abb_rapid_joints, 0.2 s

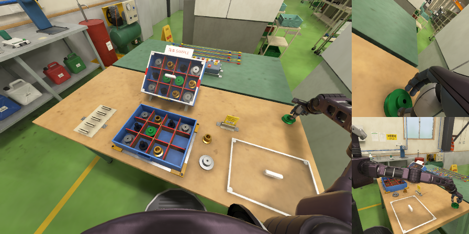R joints 87 66 -115 44 93 -35 28, 514 -621 45, 0 0 -100, 74 -67 0, 29, tips 12 18 105, 20 61 105, 5 60 105, -9 34 56, -18 33 50. Torso joints 634. Base. Head 0 52. Camera 126 -4 529, 62 0 -79, 0 -100 0
MoveAbsJ [86.8,65.7,-115.3,43.9,92.5,-35.2,28.0], vmax, fine, tool0;
g_MoveTo 29.3;
Set_thumb [12.2,18.4,104.5];
Set_index [19.8,60.6,105.0];
Set_middle [5.4,60.0,105.2];
Set_ring [-8.6,33.6,55.7];
Set_little [-18.2,33.4,49.8];
Set_torso [634.4];
Set_base [0.0,0.0,0.0];
Set_head [0.0,52.0];

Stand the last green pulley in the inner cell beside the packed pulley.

MoveAbsJ [84.3,64.8,-114.6,42.2,94.0,-33.8,27.2], vmax, fine, tool0;
g_MoveTo 21.2;
Set_thumb [12.2,23.4,104.5];
Set_index [19.8,56.6,105.0];
Set_middle [5.4,55.0,105.2];
Set_ring [-8.6,33.7,55.1];
Set_little [-17.8,33.4,49.5];
Set_base [0.1,0.0,0.0];
Set_head [0.0,51.8];
